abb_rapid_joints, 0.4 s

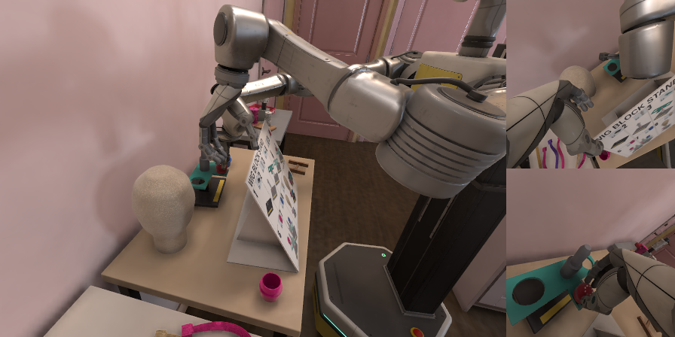R joints 87 5 -71 38 -132 100 -69, 729 41 137, 2 -1 -100, 44 -90 2, 25, tips 15 30 134, 25 70 135, 6 71 135, -11 71 131. L joints 73 64 -52 102 87 -97 47, 636 285 313, -45 5 -89, -89 10 45, 69, tips 12 -8 134, 25 -93 136, 7 -93 135, -11 -94 131. Torso joints 657. Base. Camera 556 786 558, 7 -86 -50, -99 -11 5
T_ROB_R: MoveAbsJ [86.7,4.8,-70.5,38.0,-132.5,100.3,-69.2], vmax, fine, tool0;
T_ROB_R: g_MoveTo 24.6;
T_ROB_R: Set_thumb [15.1,29.9,134.4];
T_ROB_R: Set_index [25.2,70.5,135.1];
T_ROB_R: Set_middle [6.0,70.9,135.0];
T_ROB_R: Set_ring [-11.2,71.5,131.3];
T_ROB_L: MoveAbsJ [73.3,63.7,-51.8,102.3,87.1,-96.8,46.8], vmax, fine, tool0;
T_ROB_L: g_MoveTo 69.1;
T_ROB_L: Set_thumb [11.6,-7.9,133.6];
T_ROB_L: Set_index [24.6,-93.0,135.8];
T_ROB_L: Set_middle [6.8,-93.4,135.2];
T_ROB_L: Set_ring [-11.4,-94.0,131.4];
Set_torso [656.8];
Set_base [0.0,0.0,0.0];

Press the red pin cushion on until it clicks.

T_ROB_R: MoveAbsJ [85.7,3.7,-71.0,36.0,-133.0,98.7,-69.5], vmax, fine, tool0;
T_ROB_R: Set_thumb [14.8,31.0,133.4];
T_ROB_R: Set_index [24.3,70.8,135.1];
T_ROB_R: Set_middle [6.9,70.9,135.0];
T_ROB_R: Set_ring [-11.2,70.5,131.3];
T_ROB_L: MoveAbsJ [73.4,63.4,-51.9,101.7,87.0,-96.9,46.5], vmax, fine, tool0;
T_ROB_L: g_MoveTo 69.3;
T_ROB_L: Set_thumb [11.7,-7.8,133.5];
T_ROB_L: Set_index [24.6,-93.0,135.7];
T_ROB_L: Set_middle [6.7,-93.6,135.2];
T_ROB_L: Set_ring [-11.4,-94.2,131.4];
